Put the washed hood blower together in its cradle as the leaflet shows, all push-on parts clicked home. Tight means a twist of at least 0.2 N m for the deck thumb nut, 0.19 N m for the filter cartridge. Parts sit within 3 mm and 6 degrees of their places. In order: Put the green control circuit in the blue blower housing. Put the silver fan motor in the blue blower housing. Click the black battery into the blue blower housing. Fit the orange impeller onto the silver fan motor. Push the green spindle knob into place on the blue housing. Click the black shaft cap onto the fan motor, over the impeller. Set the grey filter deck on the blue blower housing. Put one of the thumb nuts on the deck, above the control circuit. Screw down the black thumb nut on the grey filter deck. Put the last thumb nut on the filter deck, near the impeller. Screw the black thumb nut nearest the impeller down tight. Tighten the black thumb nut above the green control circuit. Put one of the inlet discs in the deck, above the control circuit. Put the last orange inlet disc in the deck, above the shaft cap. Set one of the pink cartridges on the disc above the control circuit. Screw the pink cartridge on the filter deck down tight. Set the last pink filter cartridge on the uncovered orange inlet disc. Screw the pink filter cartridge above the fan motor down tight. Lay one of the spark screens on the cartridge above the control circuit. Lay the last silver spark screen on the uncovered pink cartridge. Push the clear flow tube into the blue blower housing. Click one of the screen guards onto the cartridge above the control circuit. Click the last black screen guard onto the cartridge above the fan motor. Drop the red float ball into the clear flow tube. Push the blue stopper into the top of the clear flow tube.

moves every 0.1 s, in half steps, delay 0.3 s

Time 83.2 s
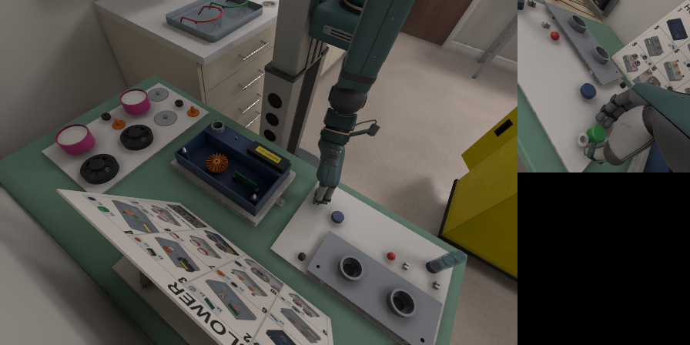C555 R550630330500600500472500404035t515522625i523572625m506572625e557490367

Rt500505500i500497500
Rt500503500i500497500m500495500
Rt500503500i500497500m500495500
Rt499504500i500497500
Rt499499500i500497500m500501500
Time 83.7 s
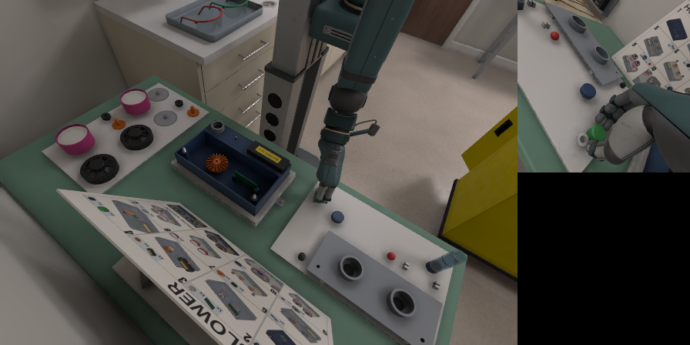C555 R550630330500600500472500404026t516527624i523569625m506567625e557490367

Ri500497501m500501500
Ri500497501
Ri500496500
Ri500494500
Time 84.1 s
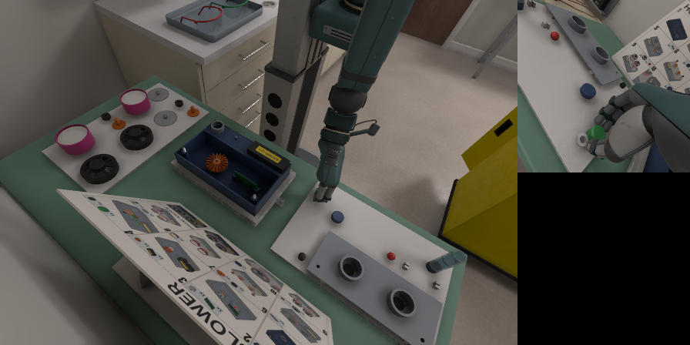C555 R550630330500600500472500404023t515527624i523565625m506565626e557490367

hold
Rt501505499i500498499m500498499
Rt501508498i500498498m500496498
Rm500497499
